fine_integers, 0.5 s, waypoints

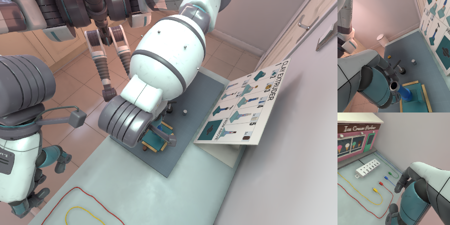R 834 -216 259, 0 0 -100, 73 -69 0, 18, tips 24 32 134, 26 85 135, 8 54 93. L 730 77 167, 0 0 -100, 79 -62 0, 18, tips 22 -37 153, 34 -81 155, 8 -71 153. Camera 958 1 689, -42 22 -88, 36 93 6
83396,-21566,25859,-28854,-12400,-76,1760,2374,3158,13350,2563,8475,13502,840,5440,9303,72954,7680,16689,28206,13715,2,1815,2175,-3743,15334,3427,-8099,15491,830,-7098,15289

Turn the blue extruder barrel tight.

83396,-21495,25894,-28859,-12401,-75,1775,2381,3134,13352,2484,8467,13498,841,5434,9306,73007,7976,16614,18219,25488,26,3071,2193,-3262,15317,3324,-8334,15489,932,-8325,15416
